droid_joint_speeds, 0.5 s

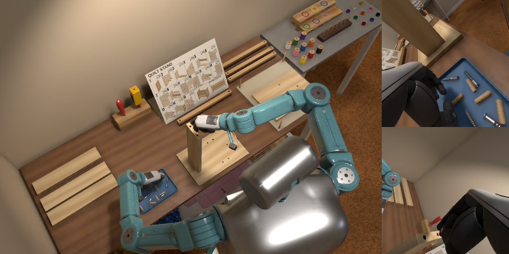R joints 101 17 -87 113 -132 56 -127, 433 114 1223, 34 22 -92, 49 79 37, 0, tips 21 44 80, 17 48 124, 6 44 74. L joints 24 48 -32 76 89 -64 -75, 423 335 847, -1 1 -100, -32 95 1, 6, tips 17 -32 106, 18 -62 108, 6 -43 74. Torso joints 411. Base. Camera -207 349 2397, 48 -16 -86, -34 -94 -2

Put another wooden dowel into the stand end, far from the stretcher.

[0.00, 0.00, 0.00, 0.00, 0.00, 0.00, 0.00, 1.00, 0.000, 0.000, 0.000, 0.000, 0.000, 0.000, 0.000, 0.000, 0.000, -0.01, -0.09, 0.00, -0.17, 0.00, 0.06, -0.14, 0.94, 0.000, 0.000, 0.000, 0.000, 0.000, 0.000, 0.000, 0.000, 0.000, 0.000, 0.000, 0.000, 0.000]
